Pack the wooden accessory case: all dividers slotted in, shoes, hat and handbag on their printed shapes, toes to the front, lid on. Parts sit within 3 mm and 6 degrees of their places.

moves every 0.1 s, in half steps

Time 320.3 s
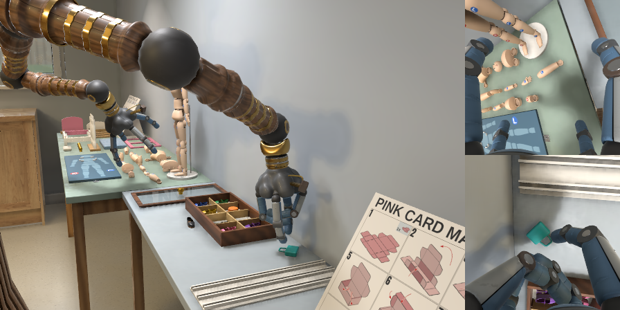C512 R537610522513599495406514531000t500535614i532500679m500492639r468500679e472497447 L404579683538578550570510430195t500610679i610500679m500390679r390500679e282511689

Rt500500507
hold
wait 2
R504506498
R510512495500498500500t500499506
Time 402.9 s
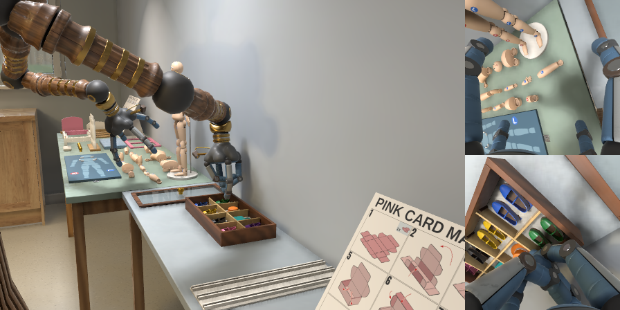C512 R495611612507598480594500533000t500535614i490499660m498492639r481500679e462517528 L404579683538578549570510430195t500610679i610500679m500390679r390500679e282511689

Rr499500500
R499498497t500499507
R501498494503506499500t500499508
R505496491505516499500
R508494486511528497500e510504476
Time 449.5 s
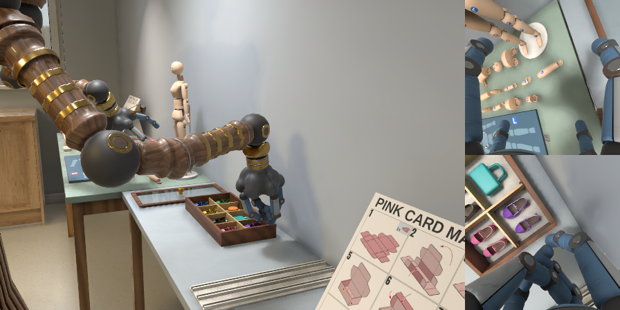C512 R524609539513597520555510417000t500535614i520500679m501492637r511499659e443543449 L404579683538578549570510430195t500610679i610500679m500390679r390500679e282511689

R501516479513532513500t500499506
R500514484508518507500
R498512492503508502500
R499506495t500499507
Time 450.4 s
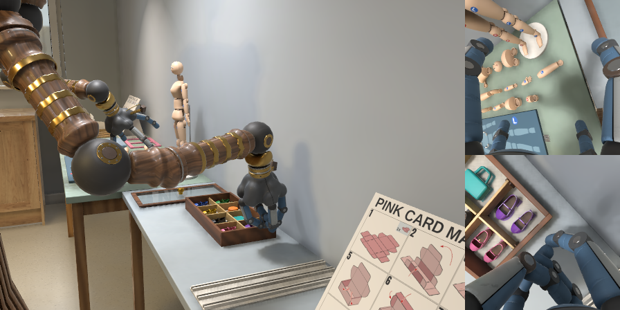C512 R524613536511596525539519410000t500535614i520500679m501492637r511499659e439548449 L404579683538578550570510430195t500610679i610500679m500390679r390500679e282511689

R499492497t500499506
R498484496
R496476495500498500500
R493470496497490498500t500499507
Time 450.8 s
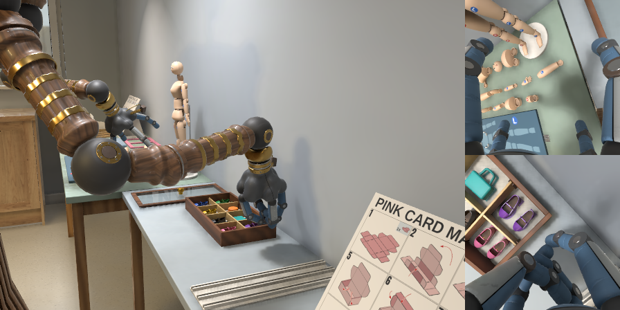C512 R524610536511596525540519410000t500535614i520500679m501492637r511499659e439547448 L404579683538578549570510430195t500610679i610500679m500390679r390500679e282511689

R489470498490480497500t500499508
R485476502484466495500e533466492
R478486505478452494500e541460494
R475494506474440493500e546456502
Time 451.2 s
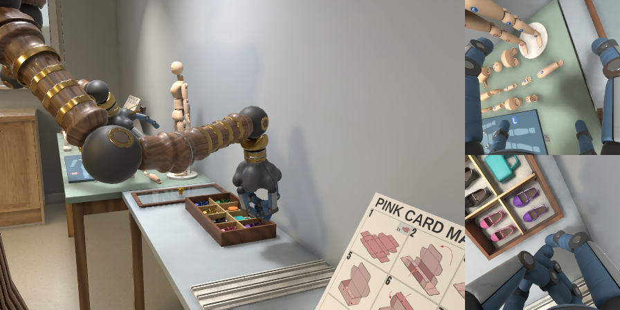C512 R521605536510598517562507422000t500535614i520500679m501492637r511499659e445541446 L404579683538578550570510430195t500610679i610500679m500390679r390500679e282511689

R470500510473434495500e549454511
R470502510472430500500t500499507e552450518
R469504509470430503500t500499506e553452528
R470504510471430506500e552452534
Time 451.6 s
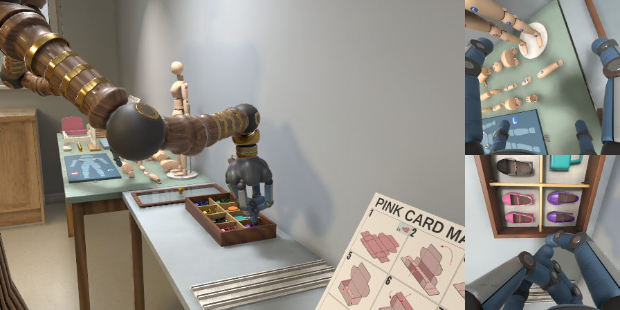C512 R513606538507600496595492471000t500535614i520500679m501492637r511499659e455531449 L404579683538578550570510430195t500610679i610500679m500390679r390500679e282511689

R470504510473432507500t500499507e547454538
R474502508476440509500t500500508e540460538
R478502505479452511500e531470537
R486500503488466509500e522480530
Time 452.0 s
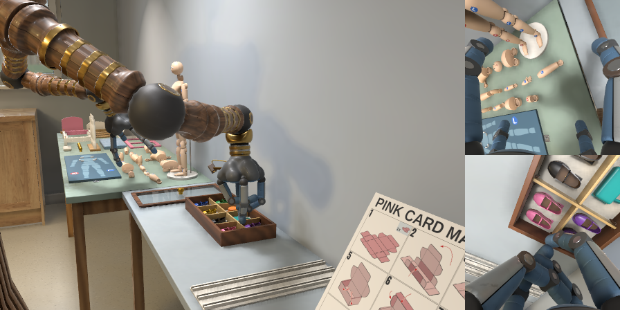C512 R509607540505598483599497511000t500535614i520500679m502492637r511499659e464522457 L404579683538578550570510430195t500610679i610500679m500390679r390500679e282511689

R490500501491478507500t500499508
hold
Rt500499506
hold
hold
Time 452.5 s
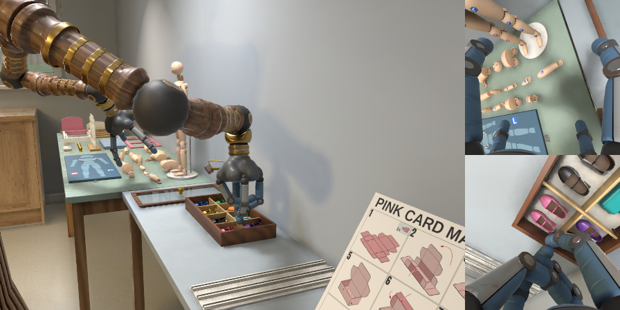C512 R507607540504598479598500520000t500535614i520500679m502492637r511499659e466520459 L404579683538578549570510430195t500610679i610500679m500390679r390500679e282511689

R499506497t500499507
R499514497t500499508
R498522496
R498522496
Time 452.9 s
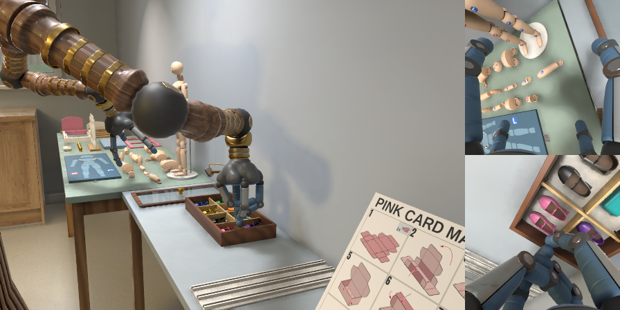C512 R508610540504598479598500520000t500535614i520500679m502492637r511499659e465522459 L404579683538578549570510430195t500610679i610500679m500390679r390500679e282511689

R499516497
R498510499
Rt500499507
Rt500499506
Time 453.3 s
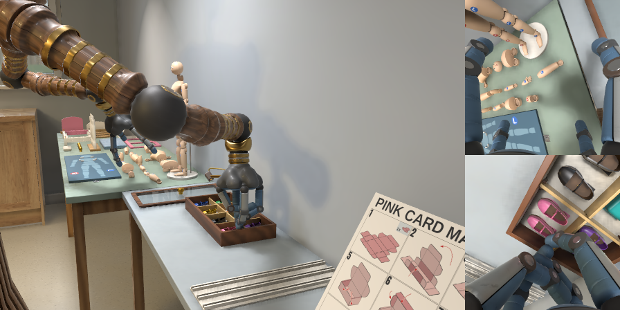C512 R507613540504598479598500520000t500535614i519500679m502492637r511499659e464523460 L404579683538578549570510430195t500610679i610500679m500390679r390500679e282511689

R495500497
R493500496t500499507i501500499
R491500495t500499508
R489498496i501500500
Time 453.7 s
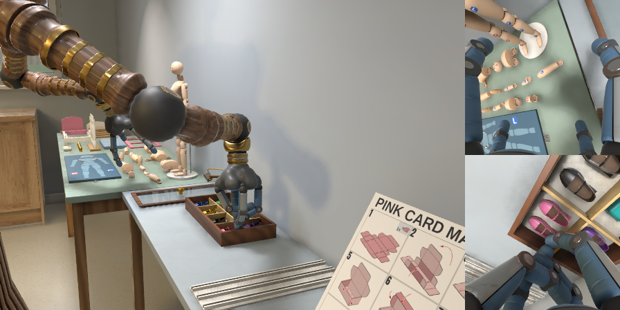C512 R507613539504598480598500520000t500535614i520500679m502492637r511499659e464523459 L404579683538578549570510430195t500610679i610500679m500390679r390500679e282511689

R489498496
R490498497t500499508
R493498496i499500500
Rt500499507
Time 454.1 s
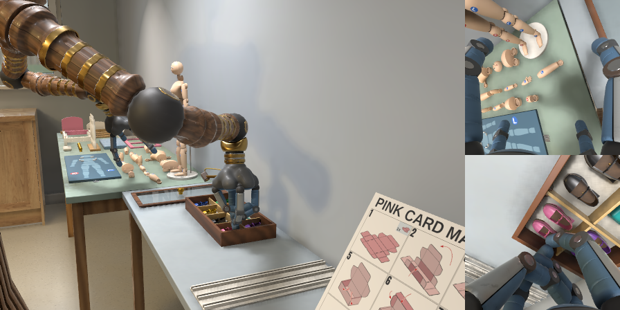C512 R505613539504598480598500520000t500535614i521500679m502492637r511499659e463524458 L404579683538578549570510430195t500610679i610500679m500390679r390500679e282511689

R499492497t500499506
R500486500e509488501
R501480498t500499507
R499480497t500499508
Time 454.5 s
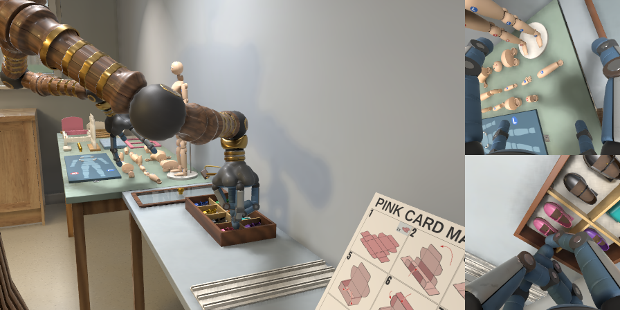C512 R505610539504598480598500520000t500535613i520500679m502492637r511499659e465522458 L404579683538578549570510430195t500610679i610500679m500390679r390500679e282511689

R499486497
hold
Rt500499508
hold
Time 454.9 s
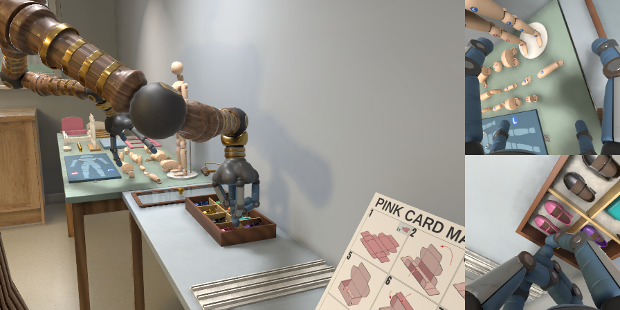C512 R505609539504598480598500520000t500535614i520500679m502492637r511499659e465522457 L404579683538578549570510430195t500610679i610500679m500390679r390500679e282511689

R497500498501498498500t500499507
R485500498505498496500t500499506
R471498499511498493500
R460498497516498489500t500499507
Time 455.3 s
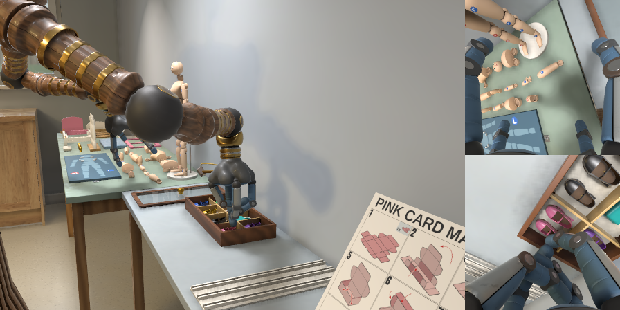C512 R503609539506598482598498521000t500535614i520500679m502492637r511499659e462523453 L404579683538578549570510430195t500610679i610500679m500390679r390500679e282511689

R455502496516498489500t500499508
R466512498511498493500
R484520500505500496500
R495524501503500499500t500499508e495506501
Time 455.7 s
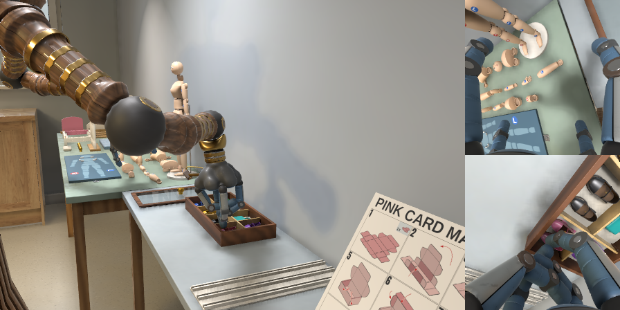C512 R495610540514599492597488522000t500535614i520500679m502492637r511498659e456528446 L404579683538578550570510430195t500610679i610500679m500390679r390500679e282511689

R498524499
R499518497t500499507
R499510497t500499506
hold
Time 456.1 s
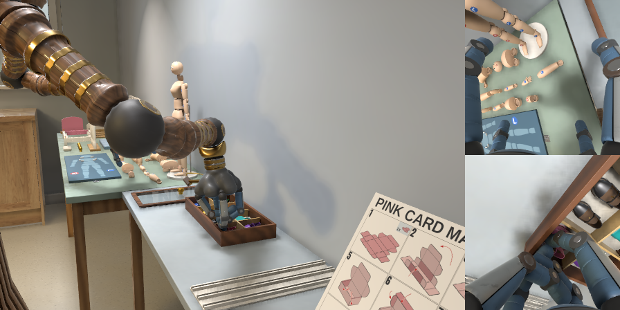C512 R495615540514599492597488522000t500535614i520500679m502492637r511499659e455529447 L404579683538578549570510430195t500610679i610500679m500390679r390500679e282511689

R499500497t500499507
R500498496t500499508
R501498491
R500498488
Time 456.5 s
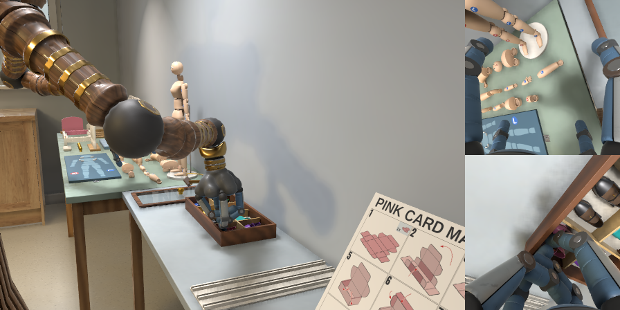C512 R495615539514599492597488522000t500535614i520500679m502492637r511498659e455529446 L404579683538578549570510430195t500610679i610500679m500390679r390500679e282511689

R499498490t500499508
R500498493
R499496497t500499507
R498492499t500499506
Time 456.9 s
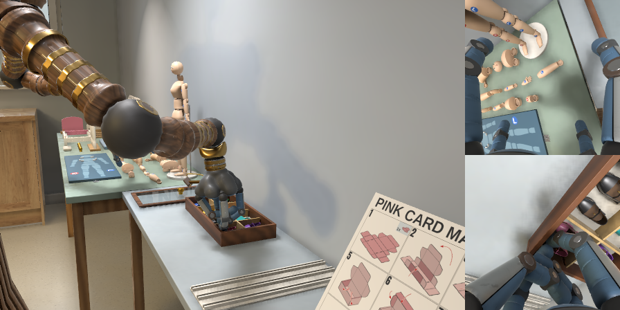C512 R496615538514599493597488522000t500535614i520500679m502492637r511499659e455529445 L404579683538578549570510430195t500610679i610500679m500390679r390500679e282511689

R498486499
R498482499t500499507
R498482499t500499508
R498488499
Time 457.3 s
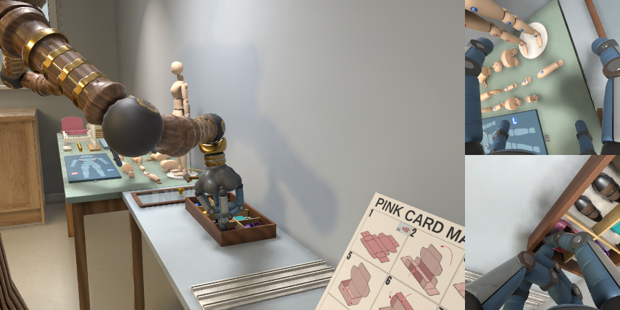C512 R495612538514599493597488522000t500535613i520500679m502492637r511498659e455528445 L404579683538578549570510430195t500610679i610500679m500390679r390500679e282511689

hold
Rt500499508
hold
Rt500499506i493500499r493501507
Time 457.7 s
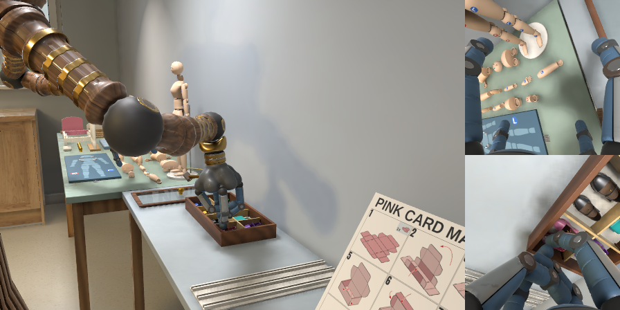C512 R495611538514599493597488522000t500535614i520500679m502492637r511499659e455528445 L404579683538578549570510430195t500610679i610500679m500390679r390500679e282511689

R498498496i484500491r487501511
Rr486501511
Rt500499506i484500491r485501510
Rt500500507i485500490r485501509
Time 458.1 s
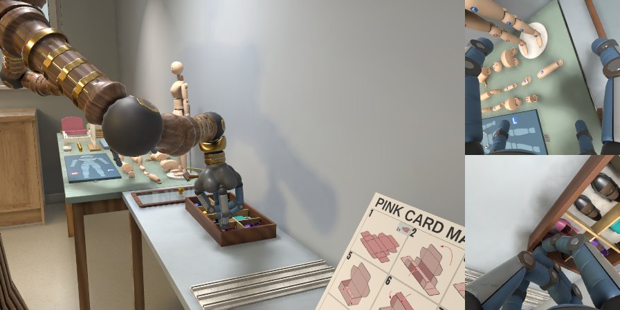C512 R495611538514599493597488522000t500534614i511500674m501492638r495499672e455528444 L404579683538578549570510430195t500610679i610500679m500390679r390500679e282511689

Rt500500508i485500490m499493489r486501507
Ri486500489r490500504
Ri486500489r486500506
Ri487500488r484501507
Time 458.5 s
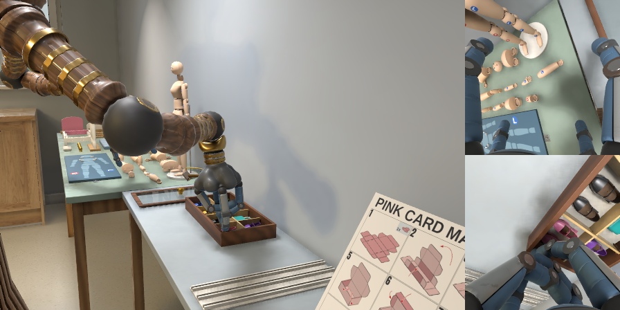C512 R495611539514599493597488522000t500535614i498500666m501492639r485500676e456528445 L404579683538578549571510430195t500610679i610500679m500390679r390500679e282511689

Rt500499506i487500488r483501507
Ri487500488r483501507
Ri488500488
R502506492i488500487
R502504492498500499500t500499507
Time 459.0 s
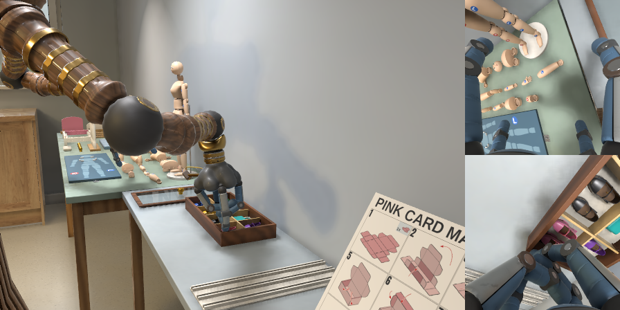C512 R495610539514599493597488522000t500535614i492500660m501492638r483500677e456528445 L404579683538578549571510430195t500610679i610500679m500390679r390500679e282511689

R503500495496502500500t500500508i488500488
R508494498491506499500i488501487
R515496507480510498500
R518500516472514497500t500499508e543484587
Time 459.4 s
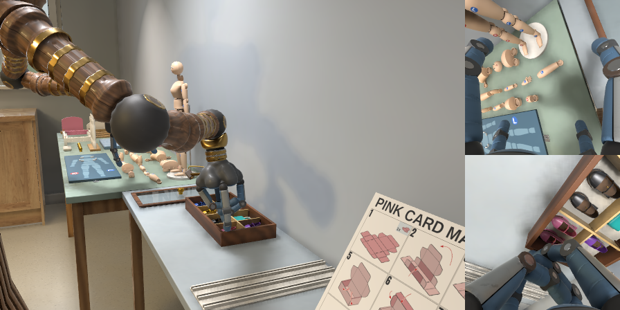C512 R497610539514598484598489518000t500535614i491500659m501492638r473500681e459527451 L404579683538578550570510430195t500610679i610500679m500390679r390500679e282511689

R519502523467516497500t500499506m499493490r497502501
R518498525467518497500r508500497
R514502523473516495500r511499496
R510508515478510494500t500499507r509499497
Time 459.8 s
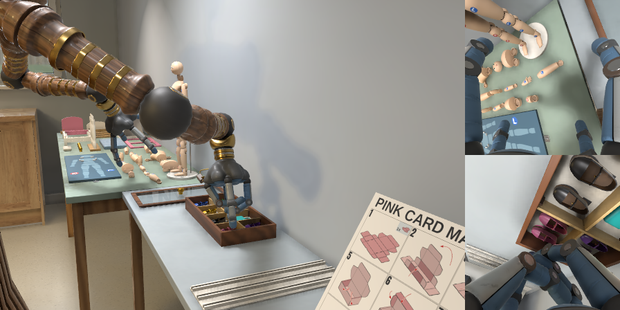C512 R501610544512591460599491508000t500535614i491500659m500492637r475501681e466524473 L404579683538578549570510430195t500610679i610500679m500390679r390500679e282511689

R506518506489504496500t500499508r505499498
R501524498497502498500r503500499
R500522496
R499516497
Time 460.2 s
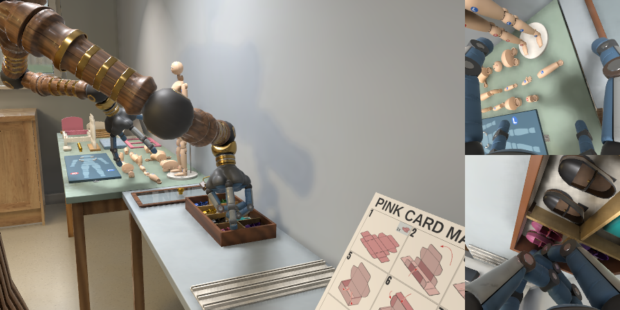C512 R502614545512588455599489506000t500535614i491499659m500492637r480500679e466526479 L404579683538578550570510430195t500610679i610500679m500390679r390500679e282511689

R501510498
Rt500499507
R498500499t500499506r497500501
R497500501r497501501
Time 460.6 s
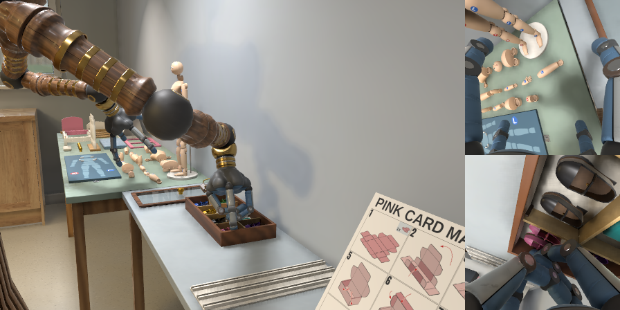C512 R502616545513588455599489506000t500535614i491500659m500492637r481500679e466526480 L404579683538578549571510430195t500610679i610500679m500390679r390500679e282511689

R497500505t500499507r496501501
R496498507t500499508r497501501e504494512
Rr500500501
R497498501r504499499
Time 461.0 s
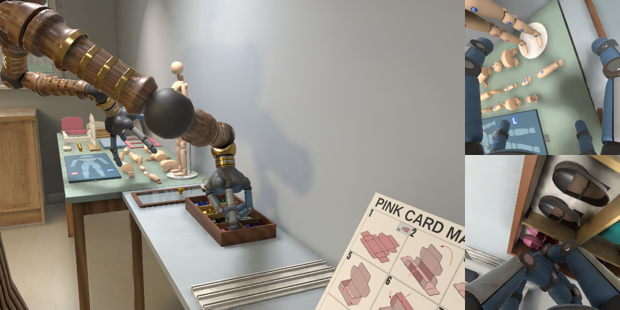C512 R502616546513588455599489506000t500535614i491499659m500492637r477501680e466526481 L404579683538578549570510430195t500610679i610500679m500390679r390500679e282511689

R497492498m500493491
R498486496r506499497
R499482497t500499506r504499498
R499480497r501500500
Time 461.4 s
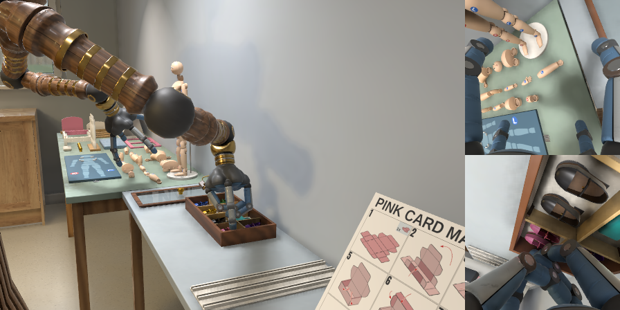C512 R501614546513589455599489507000t500535614i491499659m500492638r482500678e467525480 L404579683538578549570510430195t500610679i610500679m500390679r390500679e282511689

Rr499500500
Rt500499507
R498498496t500499508r499500500
hold
hold
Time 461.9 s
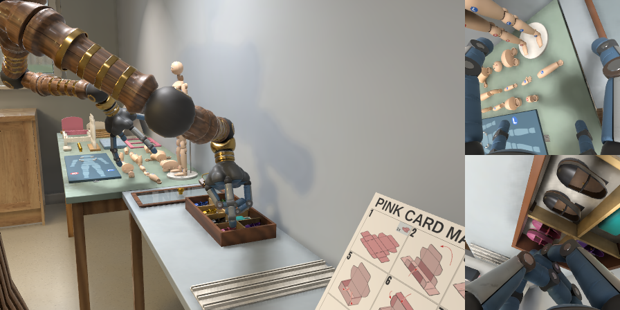C512 R501612546513589455599489506000t500535614i491499659m500492637r481500678e467525479 L404579683538578549570510430195t500610679i610500679m500390679r390500679e282511689

R499496497
R498492499
R499482502t500499506
R498472503502500501500e509486501
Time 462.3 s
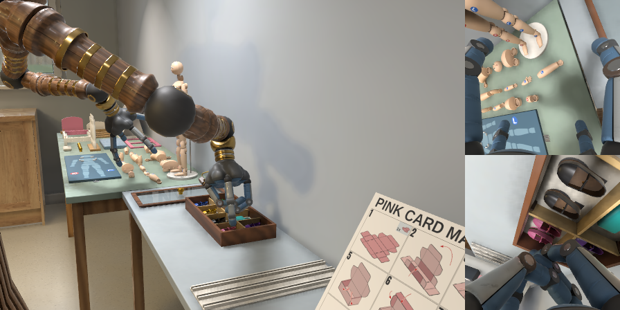C512 R501610547513589455599489507000t500535614i491499659m500492638r481500678e467524479 L404579683538578549570510430195t500610679i610500679m500390679r390500679e282511689

R500468500507504500500e515474486
R503470495513508501500t500499507m500493490e514470469
R508478486524512503500t500499508e503484448
R511488478530516504500e485506428
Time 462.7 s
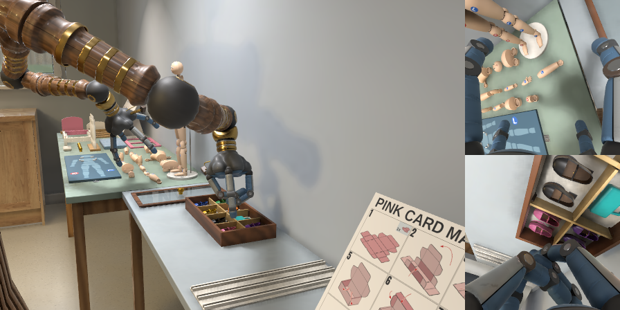C512 R502604546510593464599489500000t500535614i491499659m500492637r481500678e469519472 L404579683538578549570510430195t500610679i610500679m500390679r390500679e282511689

R512496472534518506500e473520421
R512500472537520508500t500499508e464528420
R513502471537522508500e458532423
R515502472536522510500t500499506e451536431
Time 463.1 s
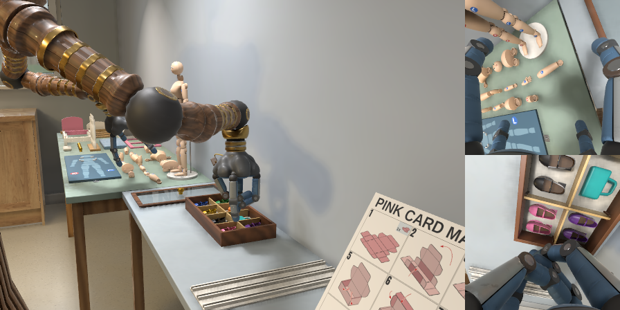C512 R505604542501599489598497483000t500535614i491499659m500492638r481500678e462525454 L404579683538578549570510430195t500610679i610500679m500390679r390500679e282511689

R515502472535520512500e442548444
R513502471535520512500
R511502474531520511500t500499507
R512502477526516511500t500499508
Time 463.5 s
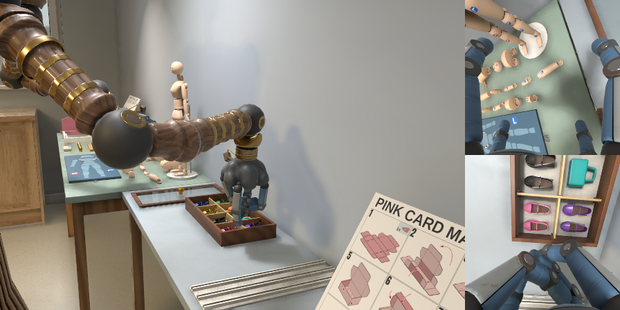C512 R507605537494599513595510470000t500535613i491499659m500492637r481500678e450534443 L404579683538578549570510430195t500610679i610500679m500390679r390500679e282511689

R508502484518512509500
R503500490511508504500
R499500497t500499508
R499500497502500501500
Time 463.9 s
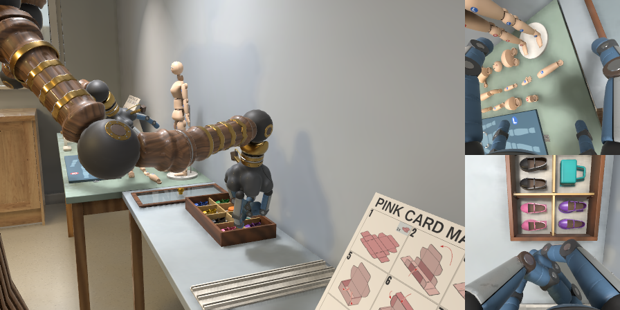C512 R509605535490596525591519464000t500535614i491499659m500492638r481500678e445537441 L404579683538578550570510430195t500610679i610500679m500390679r390500679e282511689

Rt500499506
hold
R497498498498498499500
R495500501496492495500t500499507
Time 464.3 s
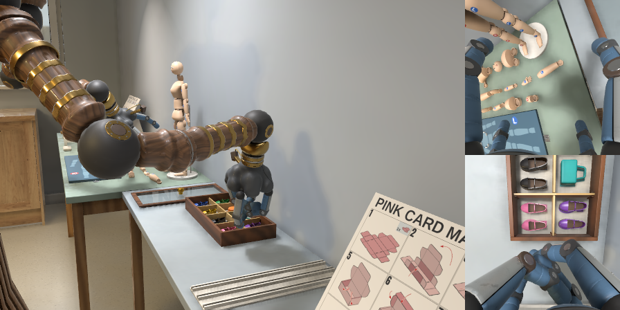C512 R509605535489596525592519465000t500535613i491499659m500492637r481500678e445537441 L404579683538578550570510430195t500610679i610500679m500390679r390500679e282511689

R489500507493482491500t500499508
R481502516487468487500
R474504524481452481500e538468518
R468506530475440480500t500499508e551458528
